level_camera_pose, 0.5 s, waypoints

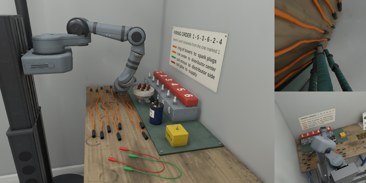R -126 489 1241, -26 56 79, -91 -43 0, 33. Base. Camera 515, 1 37 93, 100 -3 0
R469622560474556579409457500033 B500500500

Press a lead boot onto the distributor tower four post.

R468623561474556579409458500023
